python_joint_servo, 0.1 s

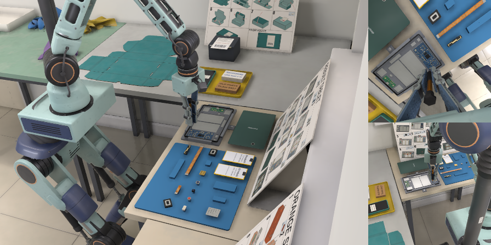R joints -41 25 -29 120 21 41 19, 417 119 843, -2 3 -100, -37 -93 -2, 11. Torso joints 283. Base. Camera 889 -959 1642, -35 75 -57, 93 37 -8
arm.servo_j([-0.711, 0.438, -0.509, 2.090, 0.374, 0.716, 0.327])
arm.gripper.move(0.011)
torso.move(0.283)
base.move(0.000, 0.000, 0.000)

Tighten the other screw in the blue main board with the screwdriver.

arm.servo_j([-0.758, 0.467, -0.564, 2.099, 0.432, 0.706, 0.473])
arm.gripper.move(0.006)
torso.move(0.281)
